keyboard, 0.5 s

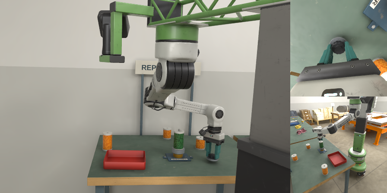R 363 487 1290, 0 100 -1, -70 0 71, 40. Base. Camera 1376, 0 15 99, 100 -3 0

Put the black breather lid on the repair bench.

> d1 f15 s1 e1 z20
